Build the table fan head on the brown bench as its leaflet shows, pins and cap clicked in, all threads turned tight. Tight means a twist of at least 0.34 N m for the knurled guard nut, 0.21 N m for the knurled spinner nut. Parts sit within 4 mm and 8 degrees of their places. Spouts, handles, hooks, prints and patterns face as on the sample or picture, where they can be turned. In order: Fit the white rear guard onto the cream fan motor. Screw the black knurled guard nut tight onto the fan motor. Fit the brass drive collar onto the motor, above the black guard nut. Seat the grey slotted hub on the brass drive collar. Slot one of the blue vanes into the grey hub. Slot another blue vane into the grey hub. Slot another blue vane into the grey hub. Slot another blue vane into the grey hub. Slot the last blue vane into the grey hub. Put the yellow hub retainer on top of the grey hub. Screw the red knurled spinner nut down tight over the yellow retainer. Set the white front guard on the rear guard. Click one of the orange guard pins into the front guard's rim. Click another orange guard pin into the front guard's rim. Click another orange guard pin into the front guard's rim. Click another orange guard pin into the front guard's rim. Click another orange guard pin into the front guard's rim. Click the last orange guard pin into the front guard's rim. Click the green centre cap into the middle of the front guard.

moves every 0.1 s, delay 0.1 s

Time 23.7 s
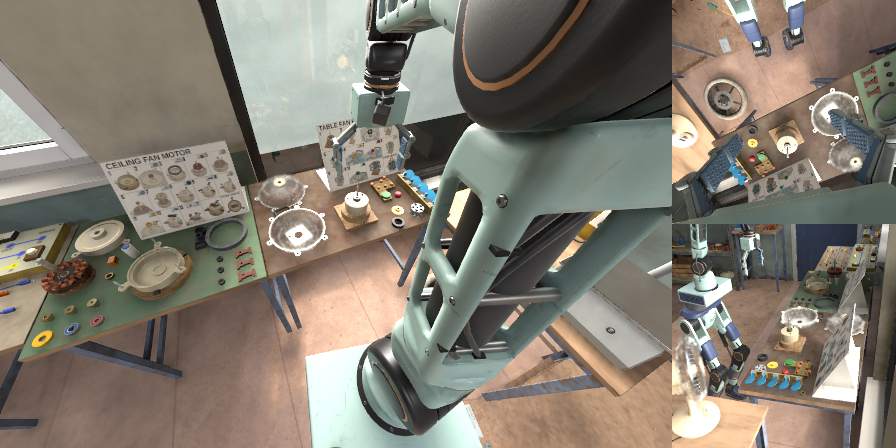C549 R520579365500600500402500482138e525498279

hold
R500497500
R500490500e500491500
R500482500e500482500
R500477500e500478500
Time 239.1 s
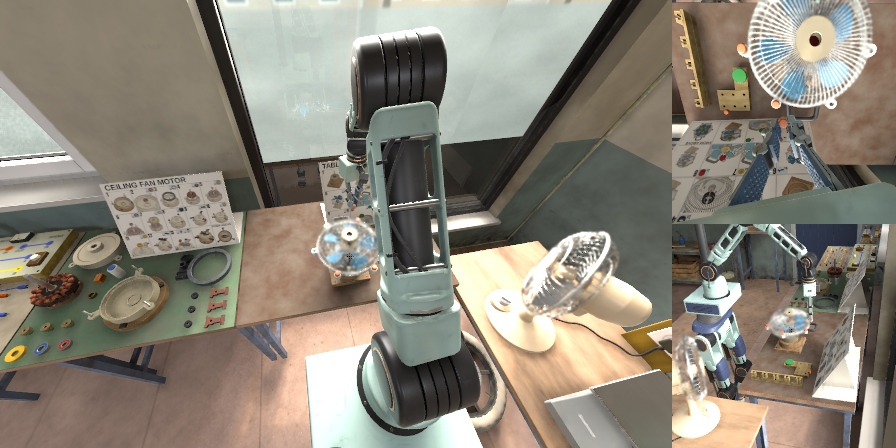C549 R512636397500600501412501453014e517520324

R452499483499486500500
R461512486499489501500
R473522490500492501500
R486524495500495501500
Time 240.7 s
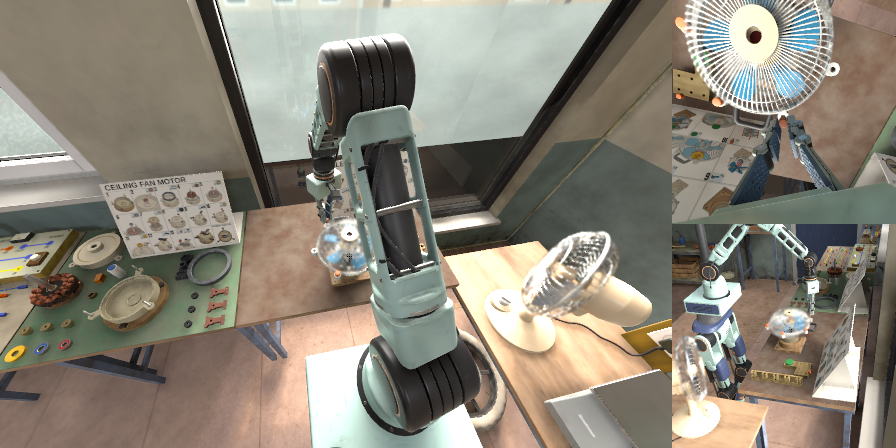C549 R490645389499600500425500434014e508521323

R500508501
R500506500
R500505500
R500504499
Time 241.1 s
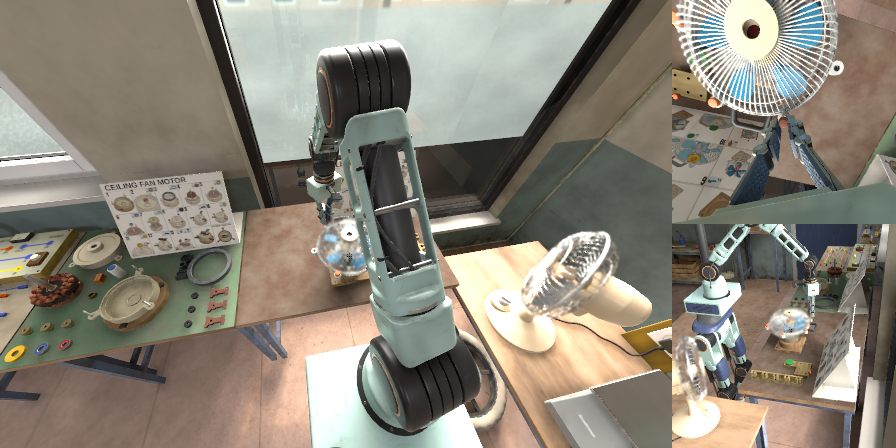C549 R490648390499600500425500434014e507523324

hold
hold
R500507500
R500512500
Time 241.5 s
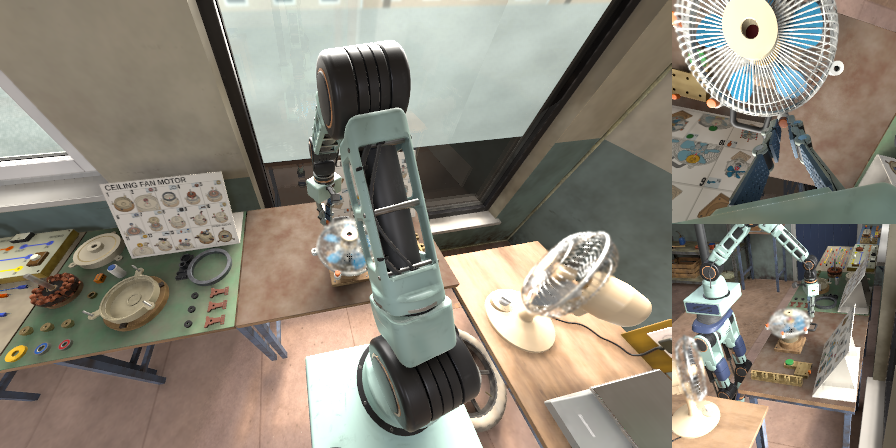C549 R490649389499600500425500434014e507523325

R501514500
R501515500
R500513500
R500515500
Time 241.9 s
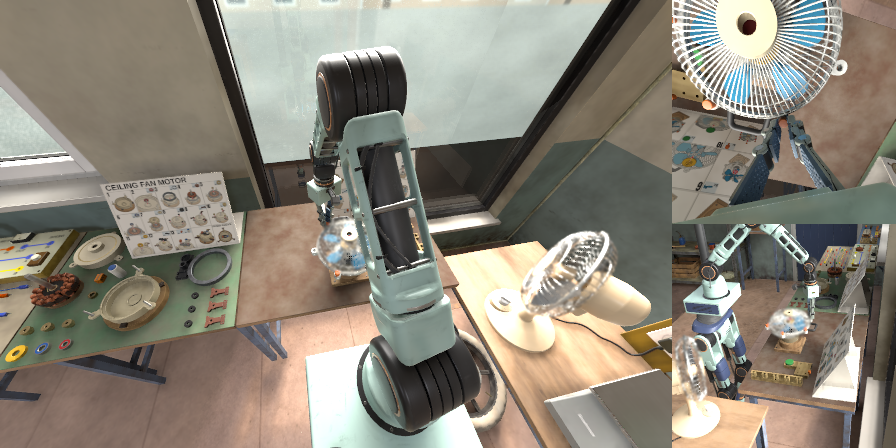C548 R490651390499600500425499434014e507524327

hold
hold
R500508500
R500502500500500499511
R500500500
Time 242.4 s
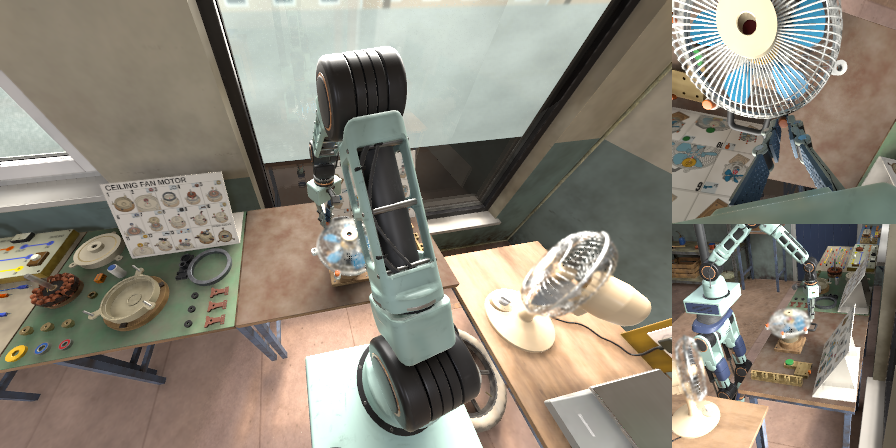C549 R490651390499600500425499434014e507524326

hold
hold
R500498500
R500489500
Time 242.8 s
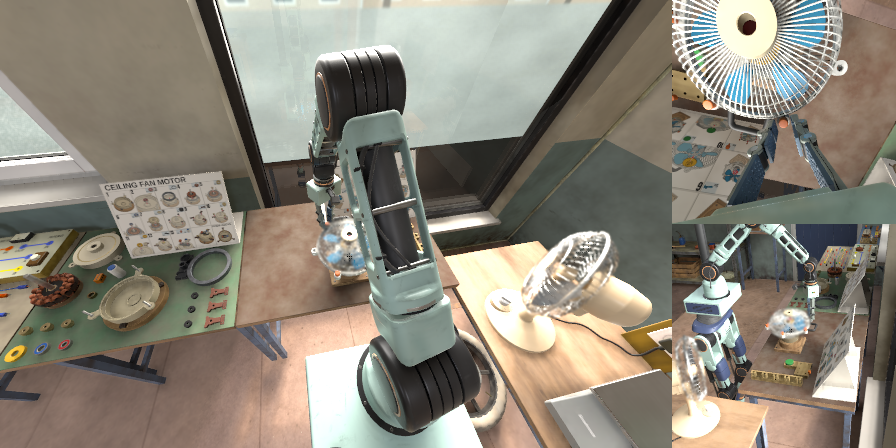C549 R490651389500600500425500434025e507524326

R502478501500499500503
R507467503500497500500
R514462506500494500500
R526469510500489500500
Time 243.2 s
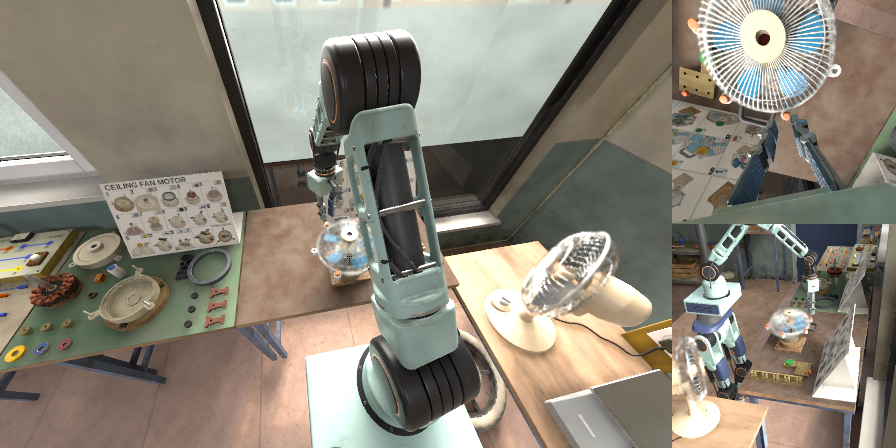C549 R492640390500600500427500432025e509520322

R537484514499484500500
R545502518499481500500
R550516519499480500500
R550523519500479500500
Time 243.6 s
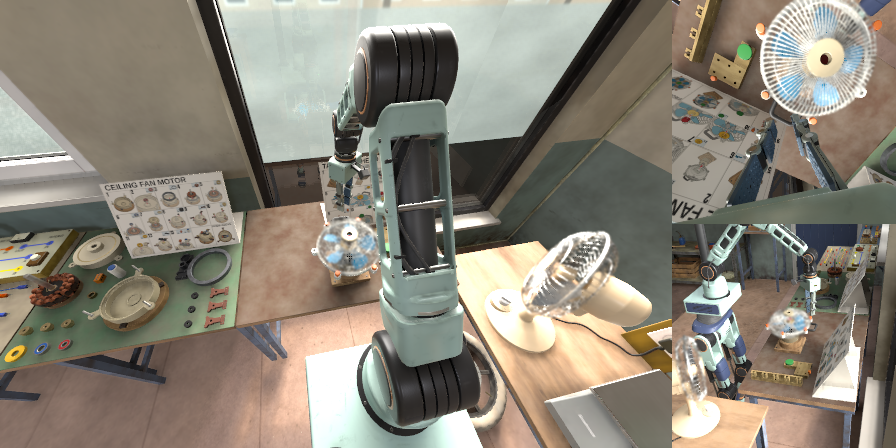C549 R509636397500600500446500416028e518519323

R552526520500478500500
R551526520500478500500
R552527519501478500500e527523520
R551528519501478500500
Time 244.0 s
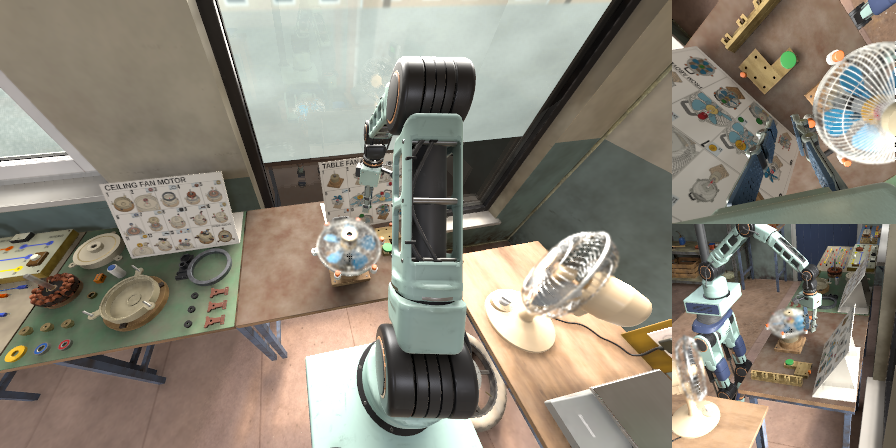C549 R531647406500600499476499403028e530527332

R548529518501479500500
R546534518501480500500
R540538516501482500500
R530540511500487499500
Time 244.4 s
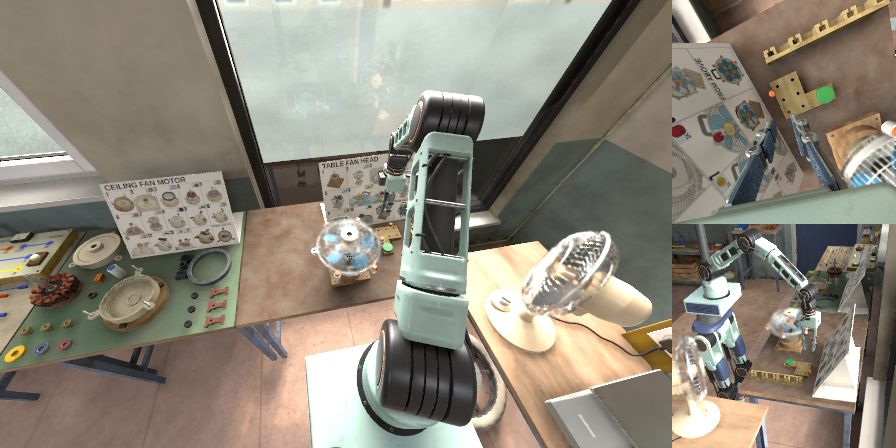C549 R552660414499600499507499400028e543540341

R519537507501492499500
R509528504501496500500
R503518501501498500500
R500511500
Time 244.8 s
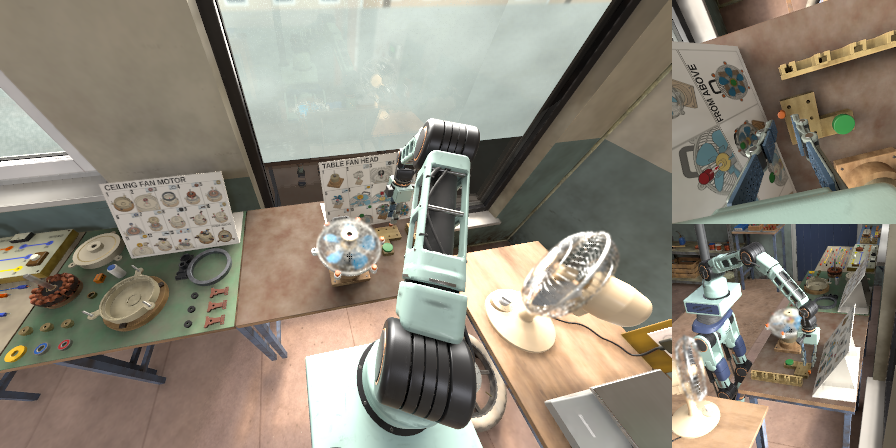C549 R560675417500600499518499402028e550553346

R499507500
hold
R500501500
hold
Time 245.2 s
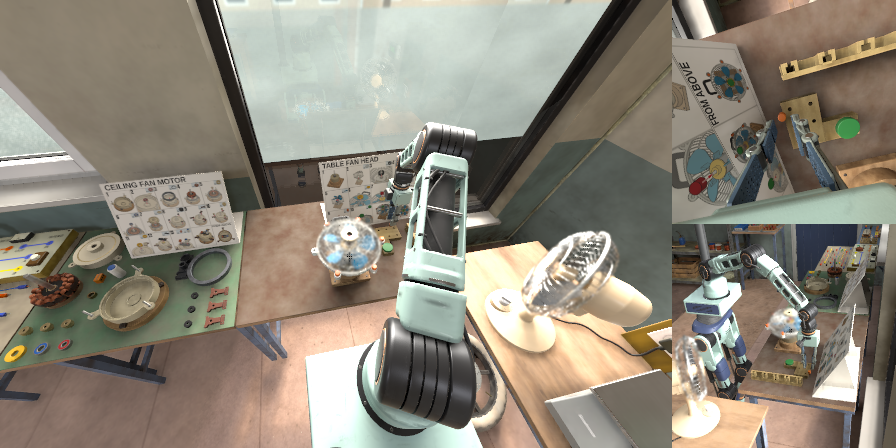C549 R560677417500600500518500402028e550555347

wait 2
R500506501
R501512502
R501514502
R501510501
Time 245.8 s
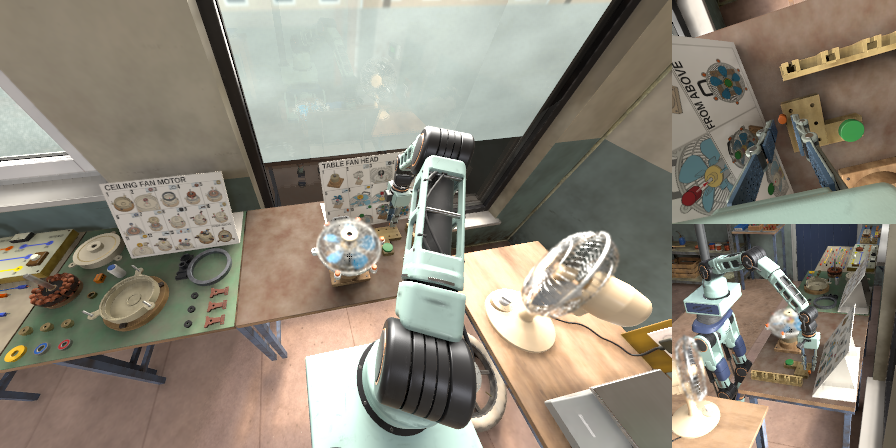C549 R560681417500600500518500402028e550558348

R500507500
R500504500
R500502500
hold
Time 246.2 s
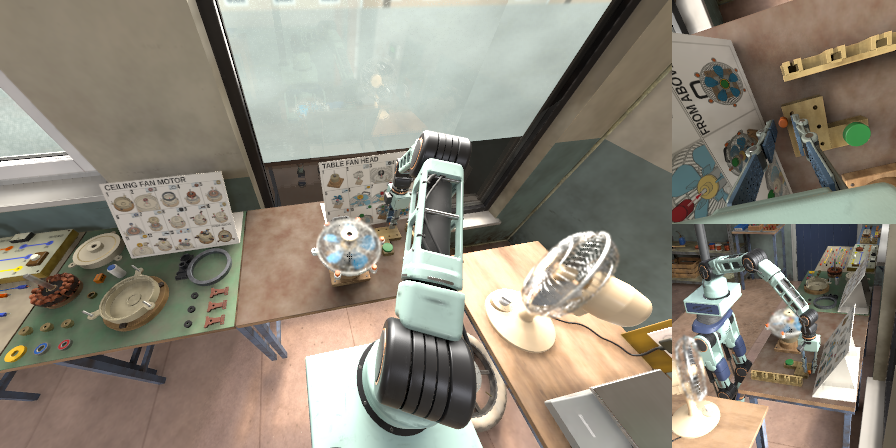C549 R560683417500600500518500402028e550560348

R500500500500500500472
hold
hold
hold
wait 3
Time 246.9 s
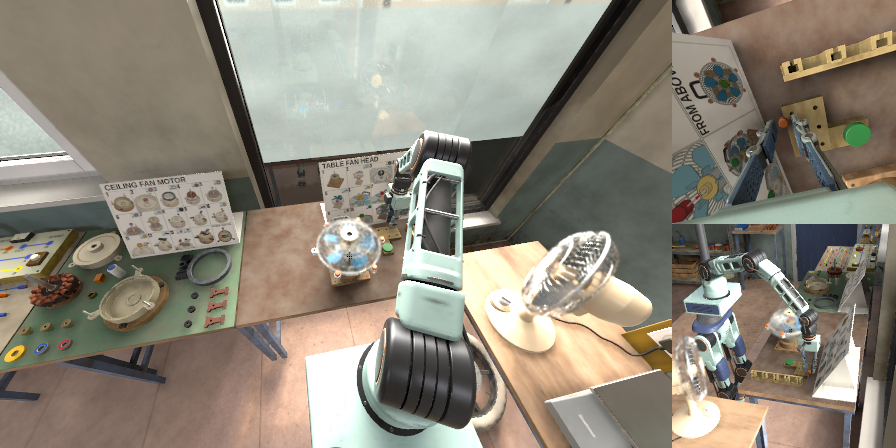C549 R560683417500600500518500402024e550560349

hold
hold
hold
hold
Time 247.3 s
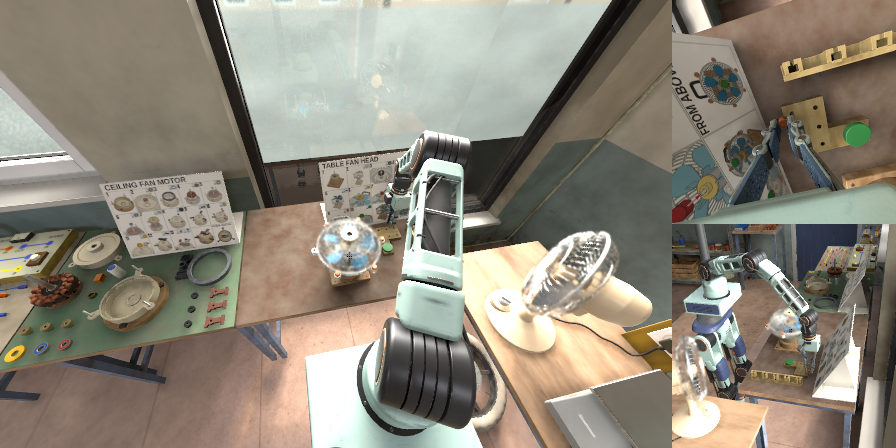C549 R560683417500600500518500402014e550560349

hold
R500491500
R500480500
R500469500
R500462500
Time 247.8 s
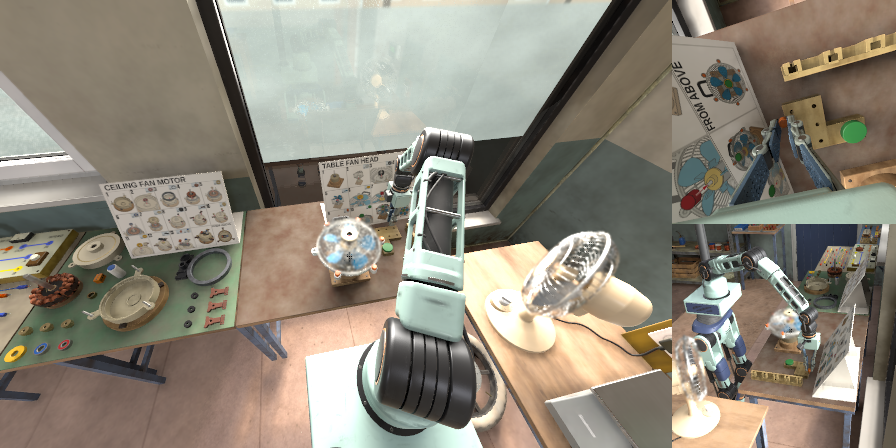C549 R560679417500600500518500402014e550557347

R499452500
R498444498
R492441494
R484445488
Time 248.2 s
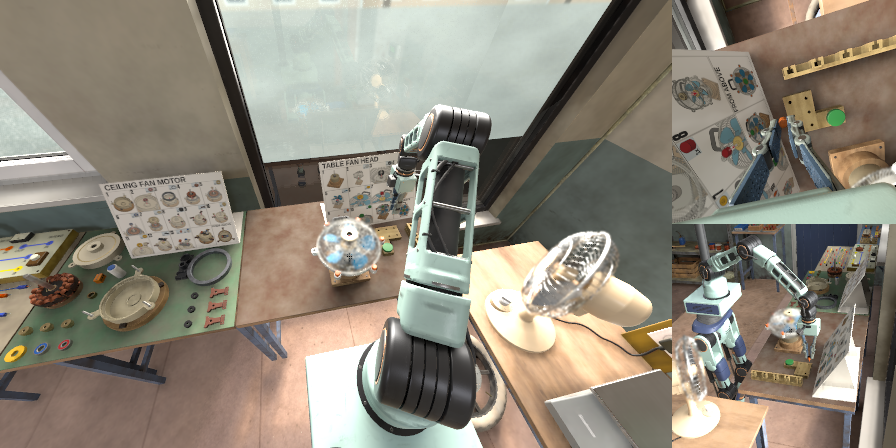C549 R559659417500600501519501402014e549544342

R472454481
R462463475
R456476470
R452486467
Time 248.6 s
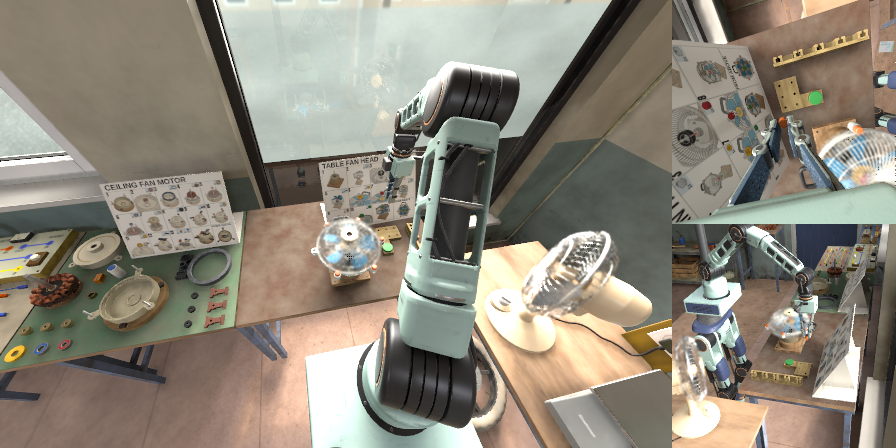C549 R548638409500600501519501402014e543528331

R451492466e475476477
R451493465
R452494465
R450494465
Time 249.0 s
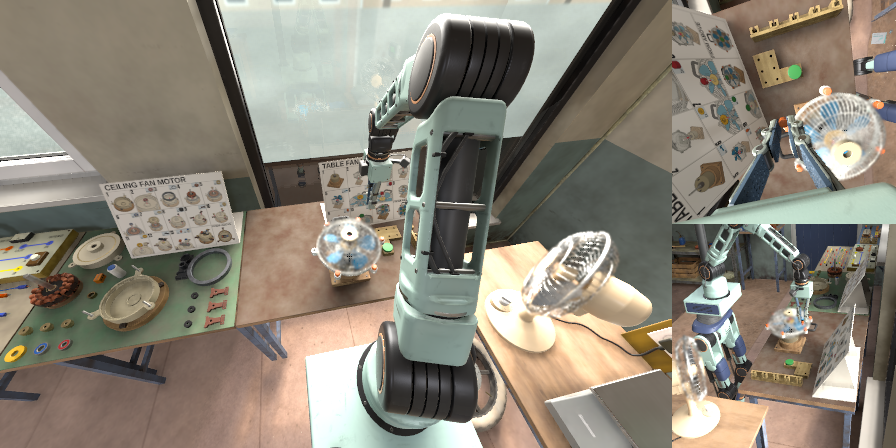C549 R527633394500600501519501402014e533516320

R450494466
R450494466
R450495465
R452498466
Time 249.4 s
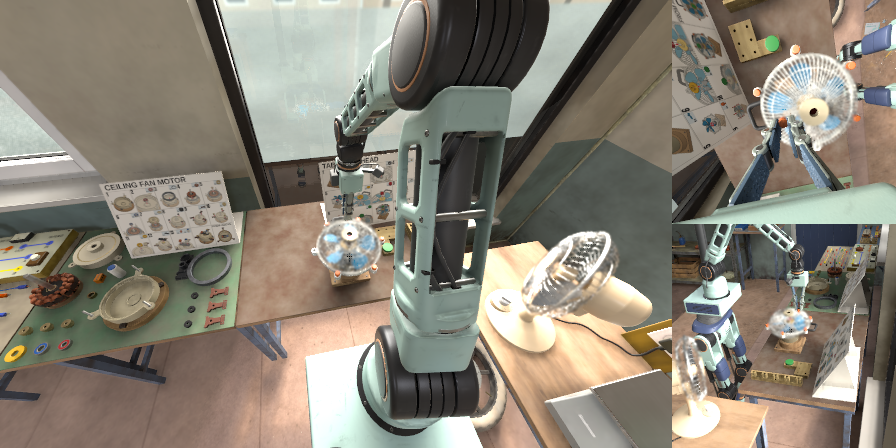C549 R506631378500600501519500402014e525509310

R455505468
R459514471
R469523479500499501500
R480528486
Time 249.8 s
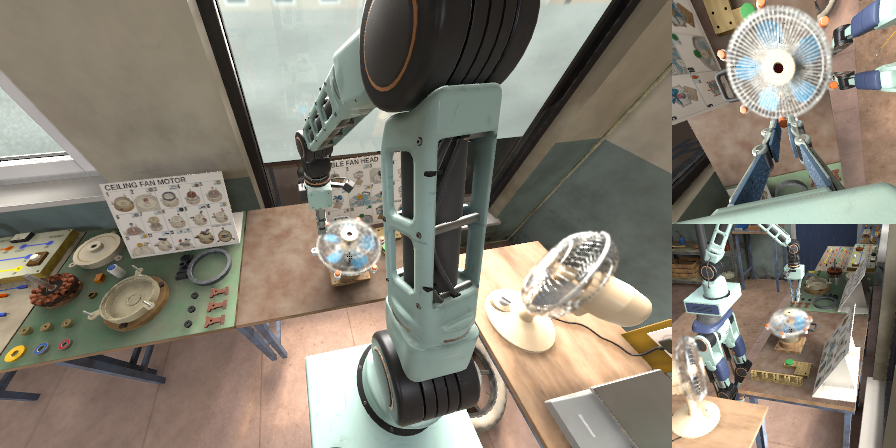C549 R486633364501600500519500402014e518507305

R490525493
R496518498
R499512500
R501507500
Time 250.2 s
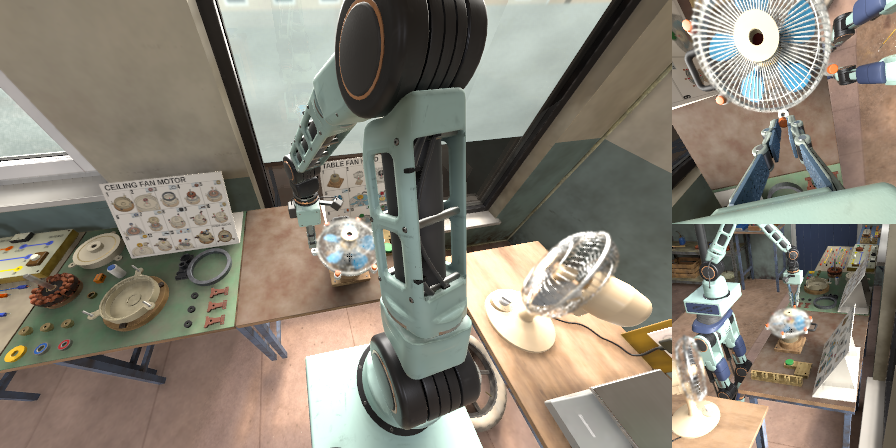C549 R480643360500600500520500402014e514510309

hold
R500501500
R500500500
hold
hold
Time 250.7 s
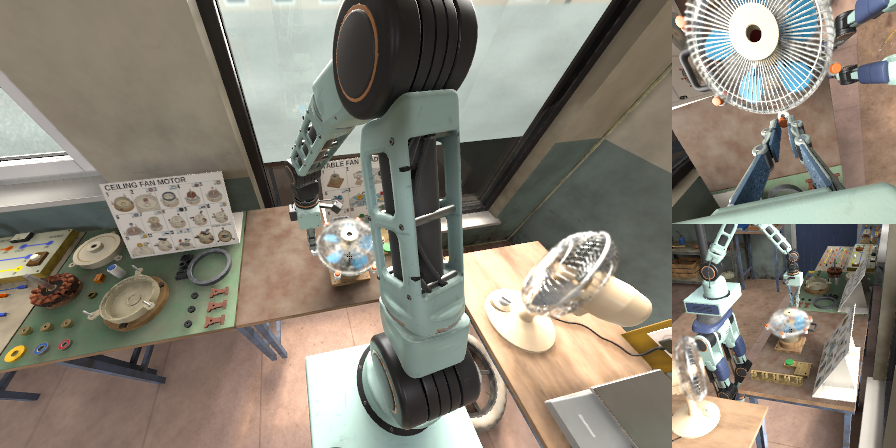C549 R480645360500600500519500402014e513511311

hold
hold
R500504500
R500507500
R500507501
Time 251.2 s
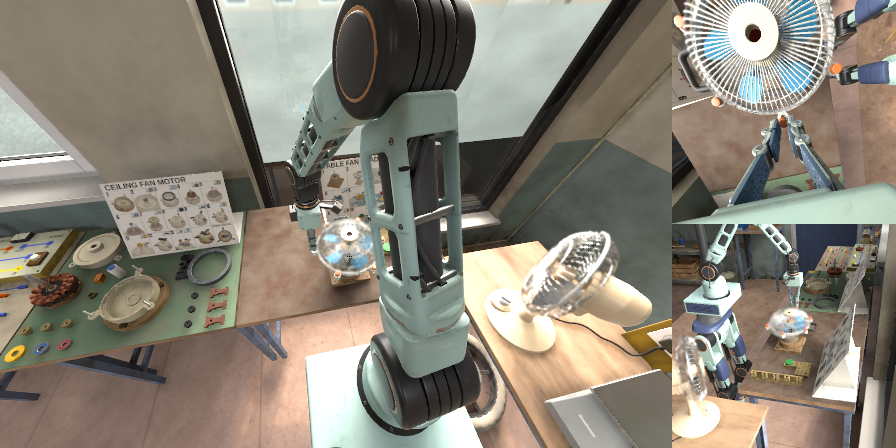C549 R480646360500600500519500402014e513511311

R500505501
R500504500
R500504499
hold
